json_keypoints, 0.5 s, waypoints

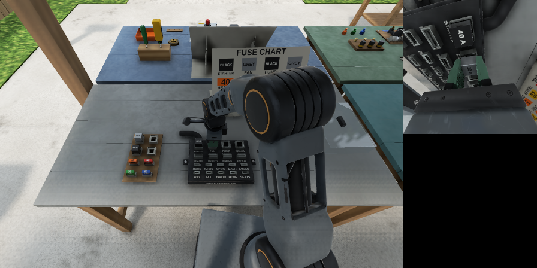R 445 192 74, 1 0 -100, 99 13 1, 27. Base. Head 8 54. Camera 12 176 703, 58 8 -81, 14 -99 0
{"arm": {"points": [443.9, 191.7, 193.6, 421.7, 188.9, 73.4, 467.8, 195.1, 73.7]}, "base": [0.0, 0.0, 0.000], "head": [0.139, 0.939]}

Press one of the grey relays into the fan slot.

{"arm": {"points": [442.8, 191.4, 170.5, 433.7, 190.6, 50.4, 453.5, 193.3, 50.6]}, "head": [0.137, 0.939]}
